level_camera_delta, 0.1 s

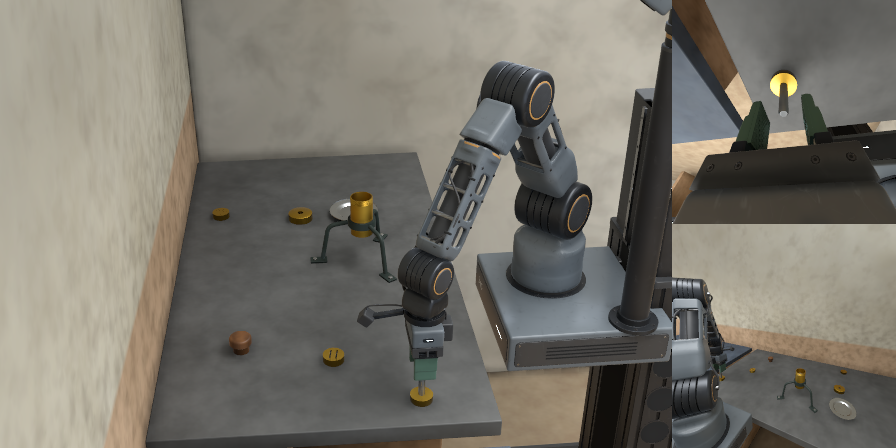R 126 988 1245, -1 100 0, -7 0 100, 42. Base. Camera 1069, -1 49 87, 100 3 0

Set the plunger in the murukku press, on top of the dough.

R499511500500500500500 B500500500
